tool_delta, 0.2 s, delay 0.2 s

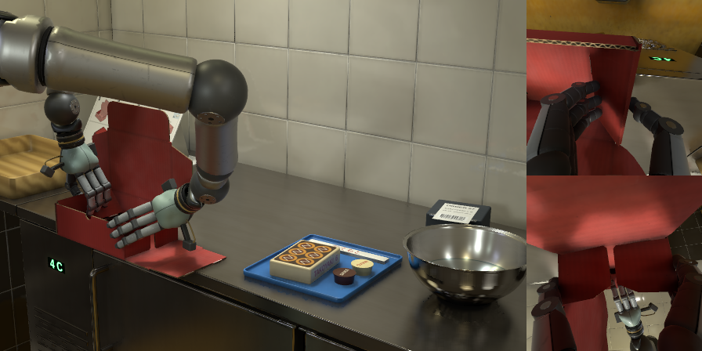R -246 582 1609, -61 58 54, -69 -6 -72, 126, tips 0 -85 139, 23 83 140, 0 88 137, -23 86 139. L -400 574 1744, 18 98 8, -74 9 67, 36, tips 0 27 144, 23 -29 146, 0 -26 146, -23 -25 146. Base. Camera 632, 0 28 96, 100 0 0

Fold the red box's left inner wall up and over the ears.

R502499502500500501499t500516507i500487505m500496503r500486507 L501501504498498501495t500497500i500504500m500502501r500501500
